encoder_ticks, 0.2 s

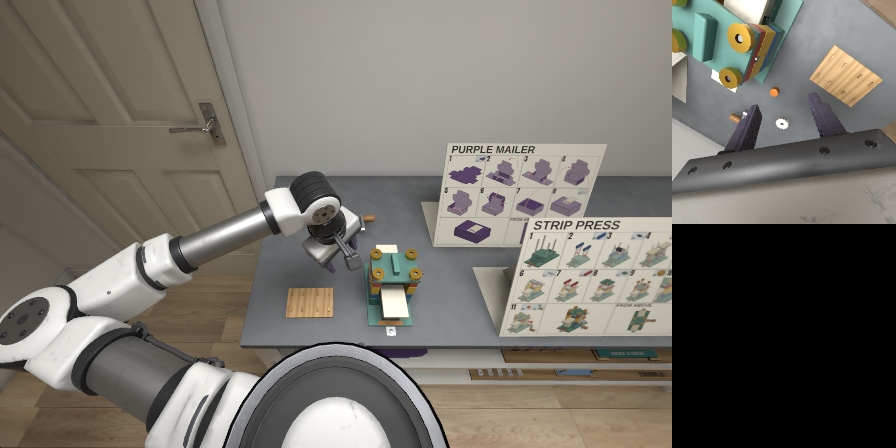R joints -76 84 85 141 93 83 72, 579 -12 165, 16 -20 -97, -67 70 -26, 62. Torso joints 687. Base. Head 0 50. Camera 247 0 674, 64 0 -77, 0 -100 0
1179,3007,3019,3654,3108,2990,2863,62,687,0,0,2048,2049,2618

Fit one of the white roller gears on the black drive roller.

1101,2965,3034,3644,3131,2954,2781,62,687,0,0,2048,2049,2617
